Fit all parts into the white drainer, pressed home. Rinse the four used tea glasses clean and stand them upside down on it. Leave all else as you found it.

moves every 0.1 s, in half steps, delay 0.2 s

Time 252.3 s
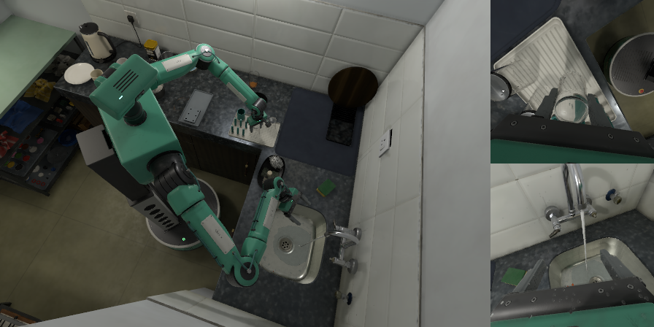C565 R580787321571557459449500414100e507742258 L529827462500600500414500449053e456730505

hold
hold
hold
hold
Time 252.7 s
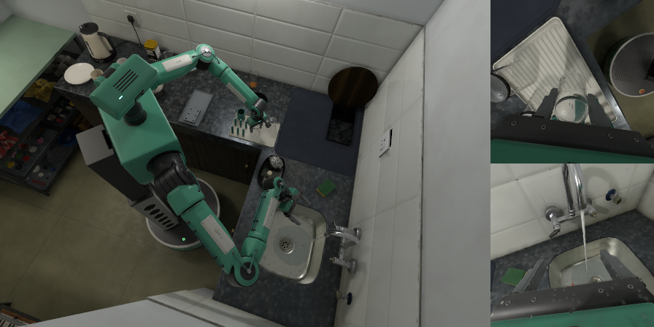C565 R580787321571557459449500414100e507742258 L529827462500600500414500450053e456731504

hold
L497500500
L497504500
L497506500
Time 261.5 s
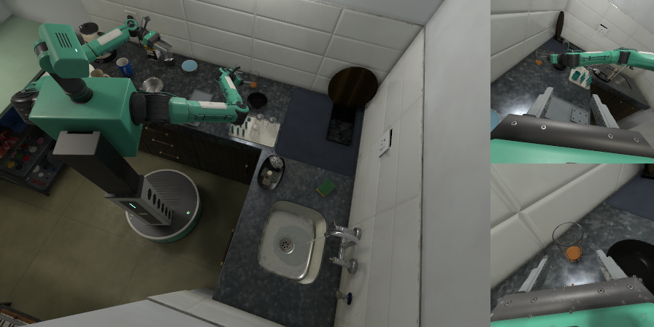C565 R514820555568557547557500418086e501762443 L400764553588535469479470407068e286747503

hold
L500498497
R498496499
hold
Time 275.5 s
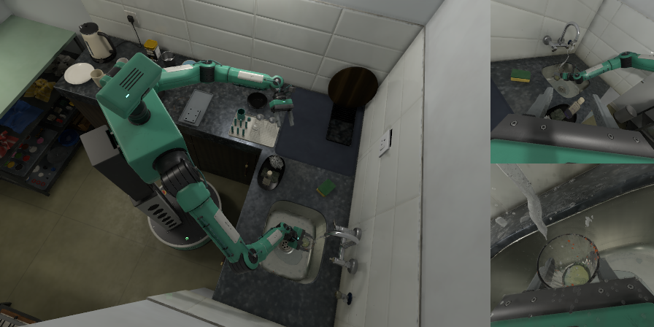C565 R605862298581554478463520409067e508764270 L562764426520535409410470468068e459747497

hold
hold
hold
R499496502e489518504
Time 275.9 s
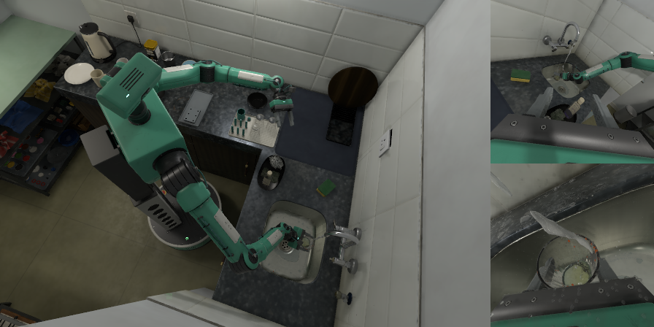C565 R605862298581554478462520409067e508764271 L562764426520535408410470468068e459747496

Re475530502
R494498500e467536501
Re466536503
Re466538505
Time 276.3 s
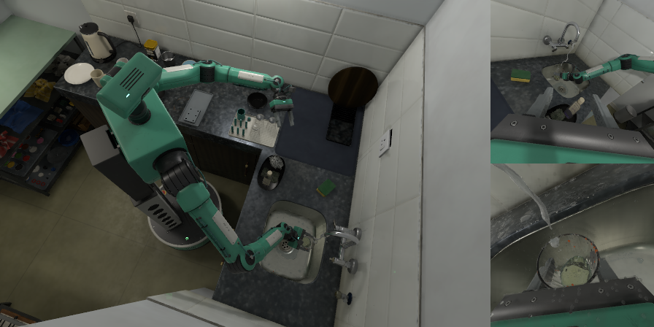C565 R605862298581554478462520409067e506767270 L562764426520535408410470468068e459747497

Re464540509
Re464542511
Re464542514
Re463544518
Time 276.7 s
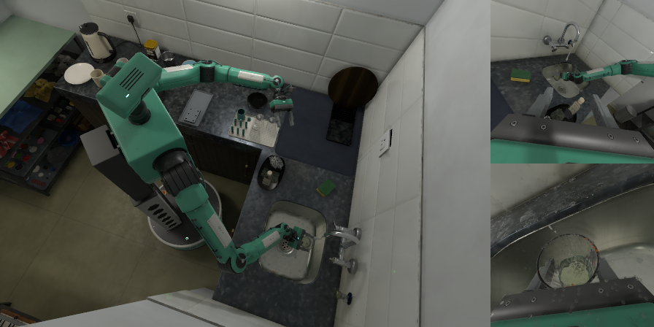C565 R605862298581554478462520409067e498775270 L562764426520535408410470468068e459747496

Re462544523
R497496500e465542525
R496496499e482526518
Re497510510
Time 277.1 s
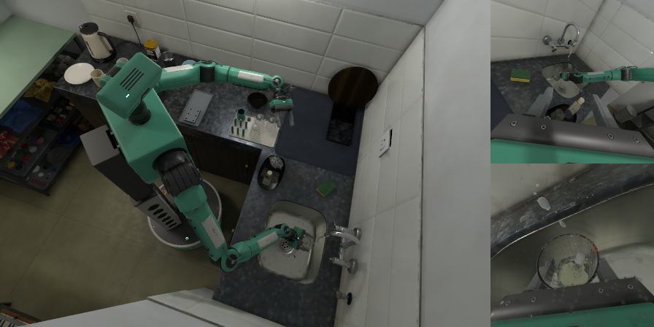C565 R605862298581554478462520409067e489784273 L562764426520535408410470468068e459747496

hold
hold
hold
hold
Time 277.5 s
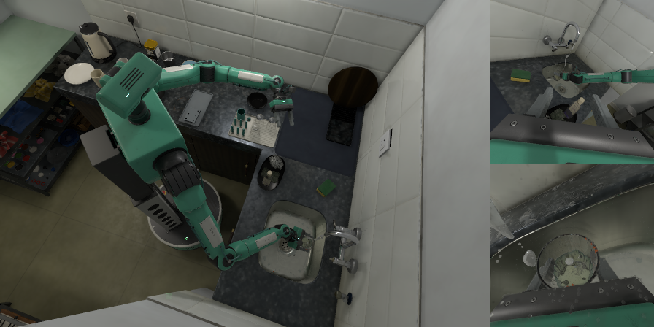C565 R605862298581554478463520409067e486787275 L562764426520535408410470468068e459747496

hold
hold
hold
hold
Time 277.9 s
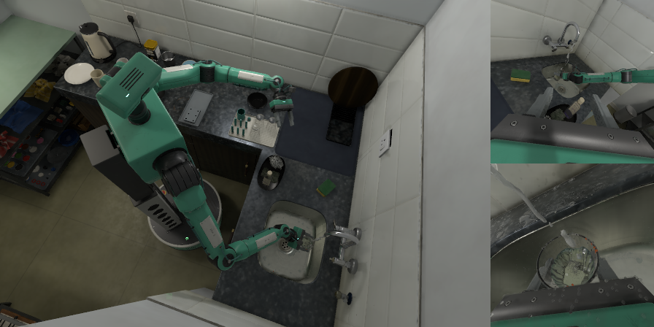C565 R605862298581554478463520409067e486787275 L562764426520535408410470468068e459747496

hold
hold
hold
R461492512
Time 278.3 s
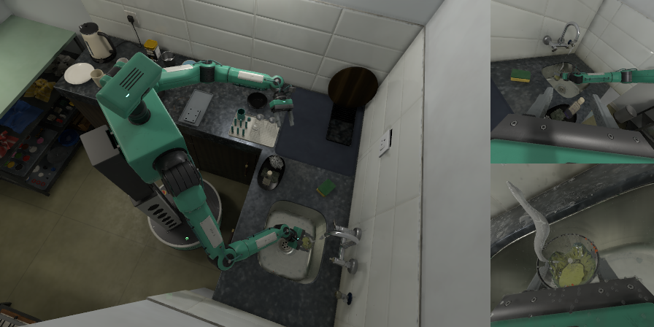C565 R605862298581554478463520409067e486787275 L562764426520535408410470468068e459747496

R427490524501500498500
R423480529514506493500
R437468528528516489500
R465462523540522484500
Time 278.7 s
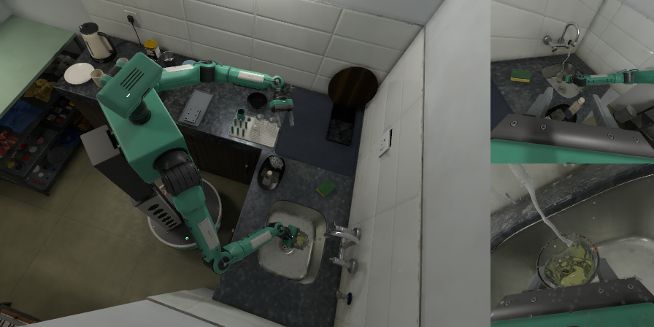C565 R595861301582554479462522410067e481787272 L562764426520535408410470468068e459747496

R487460518548526481500
R495458515551528480500
R494456516552528482500
R493456515552526479500
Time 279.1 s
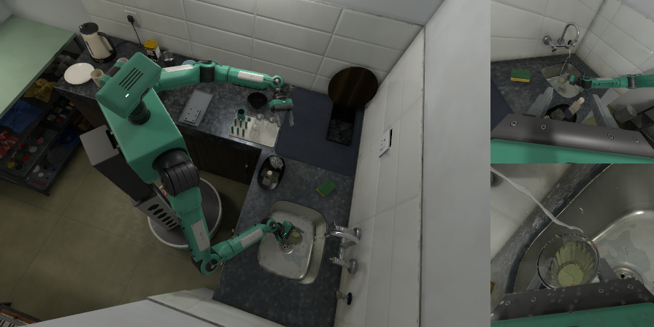C565 R589853306584550481452553430067e469790272 L562764427520535408410470468068e459747496

R494458513552526479500
R498464509551524478500
R503468503551522475500
R503470500552522473500e462544575
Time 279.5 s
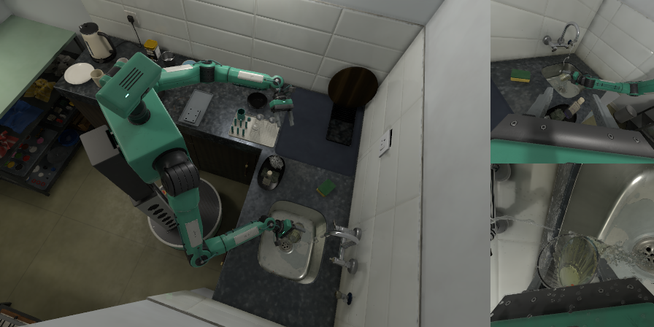C565 R588845308588545482452582468067e459798279 L562764426520535408410470468068e459747496

R501470498552522473500e465542584
R501470498552520473500e473538590
R503470497552520473500
R503470497553522475500
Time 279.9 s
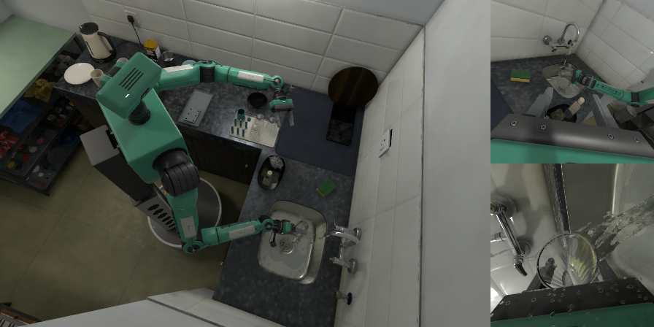C565 R590839308593534483468594511067e450807295 L562764426520535408410470468068e459747496

R503472497551522475500
R501476498544518477500
R498482499533512483500
R498488499518508492500
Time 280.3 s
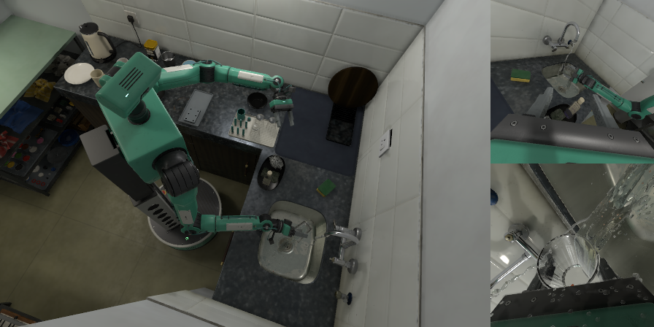C565 R591833307595523479490586551067e446813316 L562764426520535408410470468068e459747496

hold
hold
R497498500497498500500
R496502502486494507500
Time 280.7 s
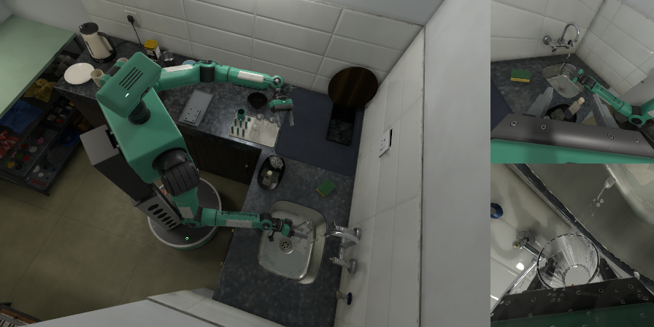C565 R591832307595520477498580561067e446814325 L562764426520535408410470468068e459747496

R495508503473488513500
R495514503460484519500
R492520503452480522500
R492524503447478525500
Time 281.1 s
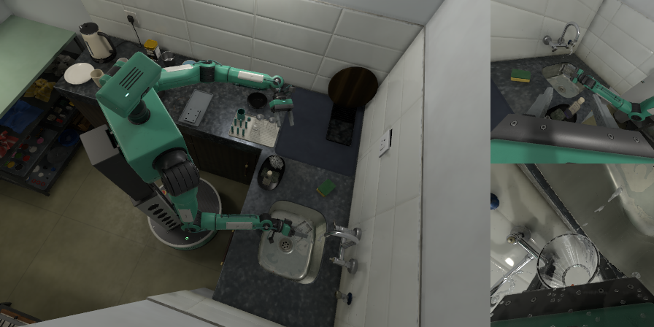C565 R591833307595524480488587548067e446814318 L562764427520535408410470468068e459747496

R492524503447478525500
R492522503448478527500
R492520503448480527500
R492522503448480527500
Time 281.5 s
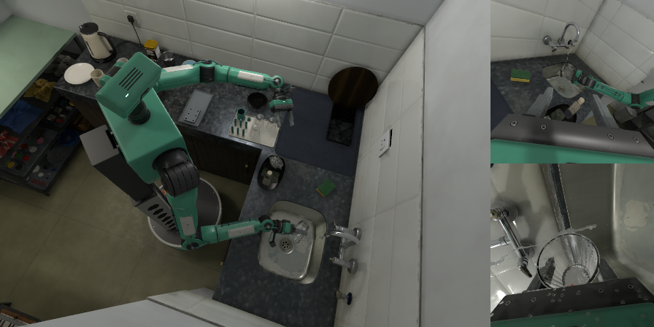C565 R590840308592535483466594507067e449808298 L562764426520535409410470468068e459747496

R493524502448478524500
R495528496448476521500
R498532490448474521500
R499534486448472521500
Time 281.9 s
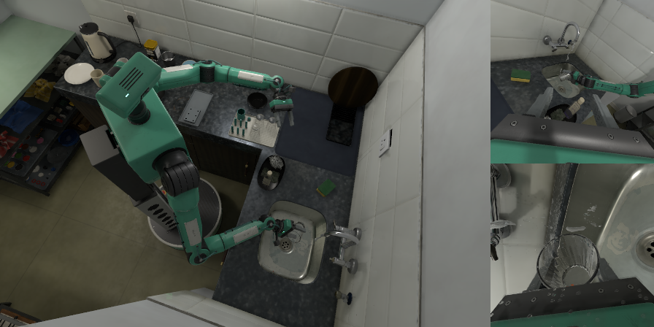C565 R589846308587545482451580464067e457799282 L562764426520535408410470468068e459747496

R500534484449472520500
R502534486450472518500
R505534485450474518500
R524530481457478516500
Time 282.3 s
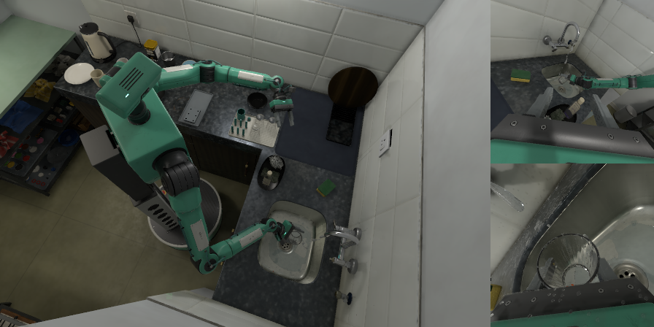C565 R589854305584551481453550427067e467791272 L562764426520535409410470468068e459747496

R546524477467482514500
R563512475484490507500
R570504476
R543498487500500500500
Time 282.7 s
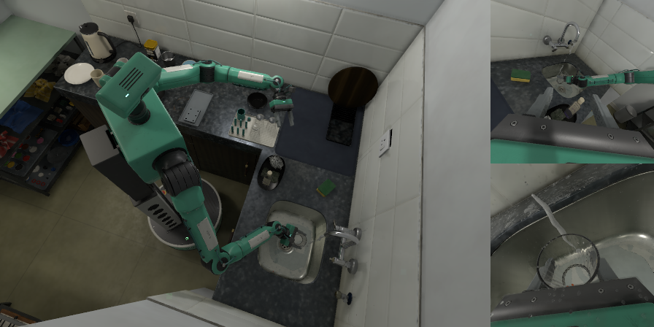C565 R597861300581554478462520410067e480786271 L562764426521535409410470468068e459747496

R511494496
hold
hold
hold
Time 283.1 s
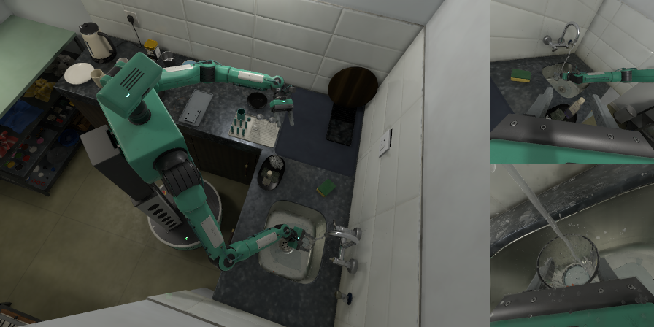C565 R605862298581554478463520409067e487786275 L562764426520535408410470468068e459747496

hold
hold
hold
hold
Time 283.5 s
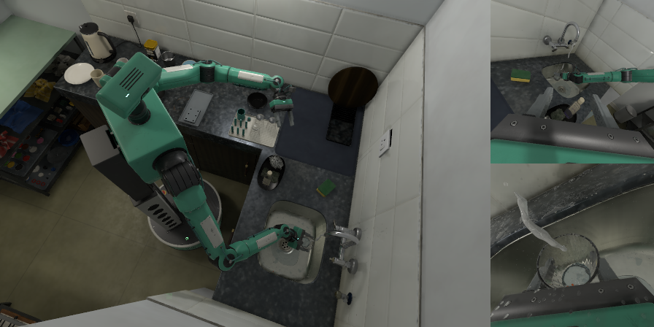C565 R605862298581554478463520409067e487786275 L562764426520535408410470468068e459747496

hold
hold
hold
hold
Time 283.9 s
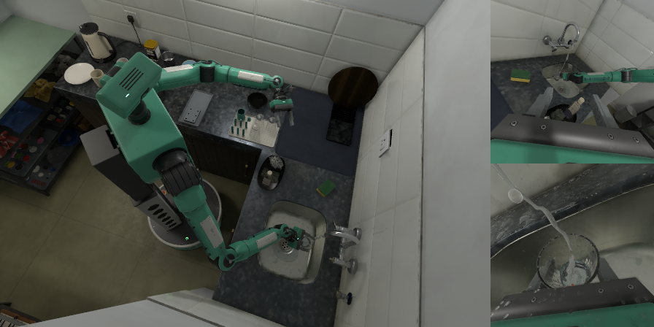C565 R605862298581554478463520409067e487786275 L562764426520535408410470468068e459747496

hold
hold
hold
hold
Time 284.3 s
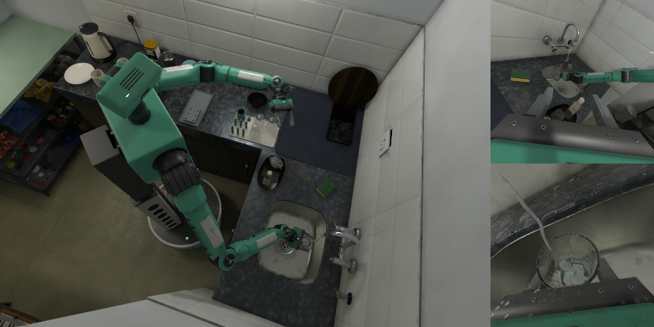C565 R605862298581554478463520409067e487786275 L562764426520535408410470468068e459747496

hold
hold
hold
hold
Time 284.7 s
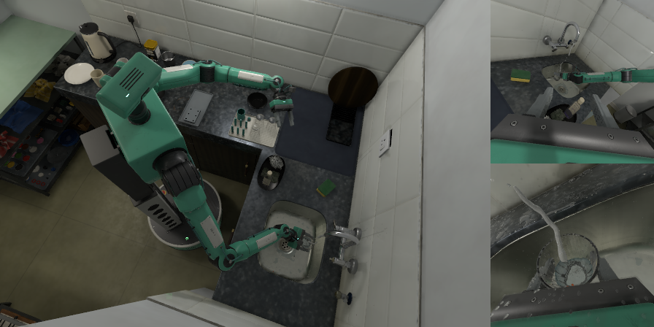C565 R605862298581554478463520409067e487786275 L562764426520535408410470468068e459747496

R461494512
R427490524501502498500
R421480527512508495500
R438470526528514489500e441516492
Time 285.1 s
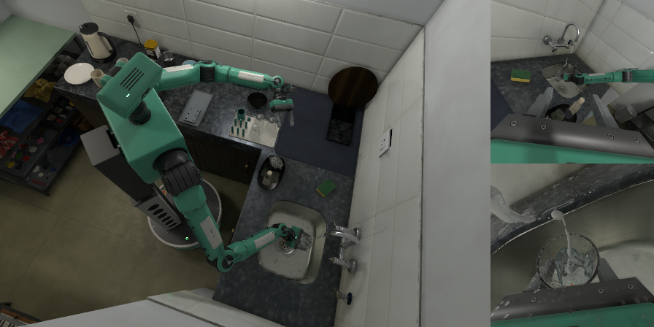C565 R600862299581554478462520410067e485786274 L562764426520535408410470468068e459747496

R465464523540520484500
R484460518550526482500
R494456516552528479500
R494456516552528479500
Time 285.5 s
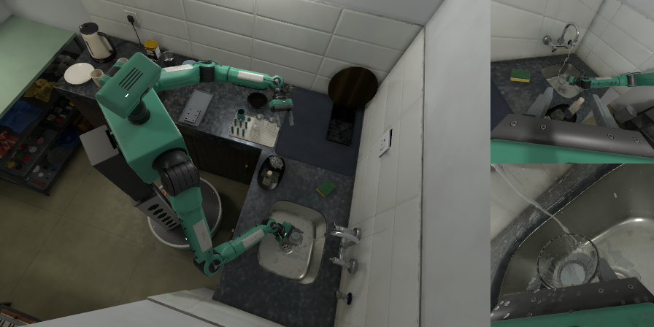C565 R589855305583552480455544422067e472788271 L561764426520535408410470468068e459747496

R494456516551528480500
R495458512551526480500
R499464507552524476500
R502468501553522475500
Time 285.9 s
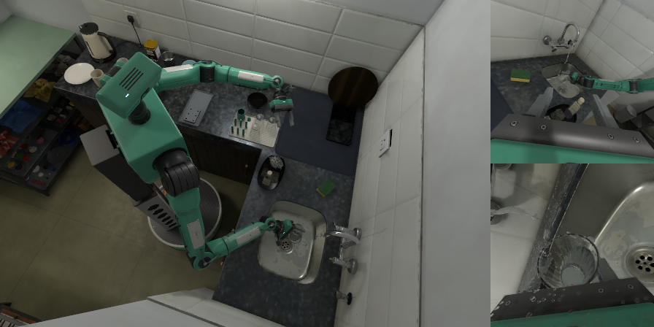C565 R588847308586547482450576458067e462795277 L562764426520535408410470468068e459747496

R503470500553522475500
R503470500552522473500
R503470500550522472500
R501470498552522473500
